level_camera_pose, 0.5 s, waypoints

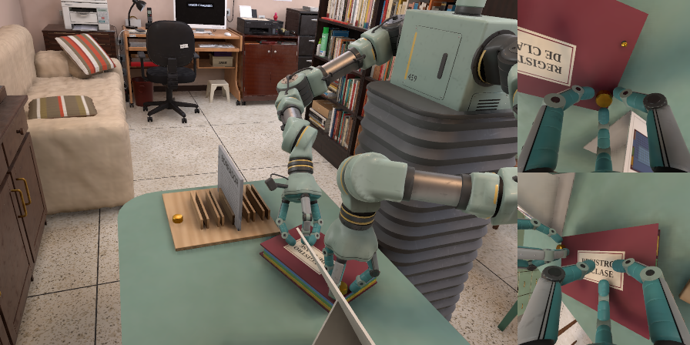R 133 514 688, 5 74 -67, -6 67 74, 30, tips 0 -23 146, 20 11 147, -20 12 147. L 196 518 554, 0 100 0, 100 0 -5, 33, tips 0 25 147, 21 -12 146, -21 -12 147. Base. Camera 567, 3 46 89, 100 -7 0
R533629422505574433494567574030t500500500i500500500m500500500 L549630389500600500600500495033t500500500i500500500m500500500 B500500500

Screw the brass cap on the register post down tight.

R533630422506575434494566574043i504507502m492509503 L549629389500600500600500495006t500492499i492504498m509505497
